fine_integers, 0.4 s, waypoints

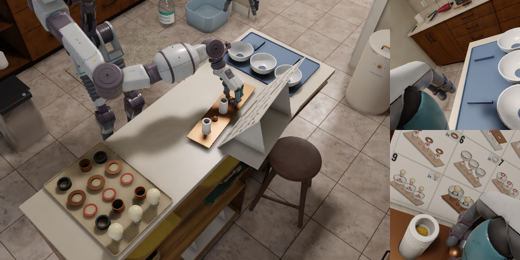R 710 289 43, -2 2 -100, 100 8 -2, 16, tips 21 39 153, 33 75 154, 8 76 154. L 381 612 194, 0 0 -100, -70 -71 0, 119, tips 22 14 152, 34 -130 153, 9 -130 155. Camera 1558 -551 1267, -50 38 -78, 60 80 0
71048,28862,4300,-21120,-22873,31,1554,2061,3930,15255,3305,7459,15392,819,7588,15373,38149,61189,19437,29049,-11945,82,11900,2187,1351,15159,3390,-13011,15345,871,-12977,15479

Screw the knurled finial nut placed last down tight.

71163,28987,4242,-22161,-22150,56,1838,2073,3784,15213,3325,7673,15333,818,7794,15357,38190,61207,19407,29040,-11949,93,11900,2181,1359,15155,3312,-12960,15334,867,-12994,15477
